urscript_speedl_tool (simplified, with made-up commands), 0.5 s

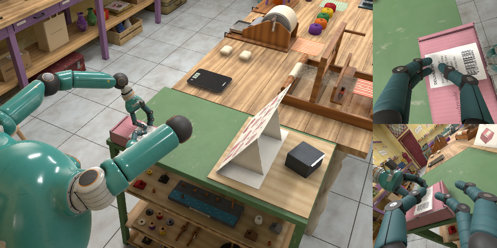R -133 1071 1218, 38 19 90, 77 48 -42, 35, tips 0 -25 146, 12 47 147, -12 6 145. L -156 1121 1360, 48 85 -23, -67 19 -72, 11, tips 0 15 146, 12 -13 147, -12 -13 147. Base. Camera 2057, 1 63 77, 100 -2 0

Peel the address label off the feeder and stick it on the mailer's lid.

right: speedl(in_tool([0.000, 0.000, 0.000, 0.00, 0.00, 0.00]), a=5)
right: rq_move(183)
right: set_thumb([0.000, 0.000, 0.000])
right: set_index([0.000, 0.000, 0.000])
right: set_middle([0.000, 0.000, 0.000])
left: speedl(in_tool([0.030, 0.057, -0.021, 0.00, 0.00, 0.00]), a=5)
left: rq_move(227)
left: set_thumb([0.000, 0.000, 0.000])
left: set_index([0.000, 0.000, 0.000])
left: set_middle([0.000, 0.006, -0.004])
set_base([0.000, 0.000, 0.000])
